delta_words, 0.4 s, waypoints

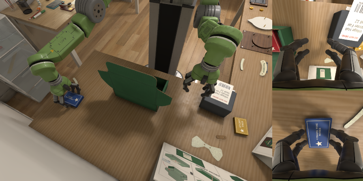R -385 636 357, -1 100 -2, 39 3 92, 67, tips 18 -43 146, 18 40 146, -18 42 146, -18 -39 146. L 232 540 330, 0 100 0, 92 0 -40, 50, tips 18 33 147, 18 -33 147, -18 -33 147, -18 32 146. Base. Camera 1463, -5 85 52, 100 6 0

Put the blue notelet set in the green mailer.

R down 14 tipnear 1 close 15t500504500i500498500m500496500r500502500 L right 0 tipaway 0 close 1t500499500i500499500m500500500r500500500 B500500500
